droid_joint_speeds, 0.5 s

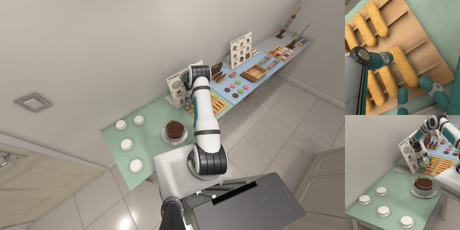R joints 15 66 69 -20 72 -27, 566 -221 60, -49 -20 -85, 79 32 -53, 56, tips 0 -36 147, 113 -37 129, 21 29 146, -21 29 146, -112 -36 130. Torso joints 756. Base. Camera 10 164 888, 51 -17 -84, -31 -95 0

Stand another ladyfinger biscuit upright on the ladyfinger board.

[0.02, 0.05, -0.01, 0.01, -0.05, 0.00, 0.66, 0.000, 0.004, 0.000, 0.000, 0.000, 0.000, -0.002, 0.000, 0.000, 0.000, -0.002, 0.000, 0.002, 0.001, 0.002, 0.000, 0.000, 0.000, 0.000]
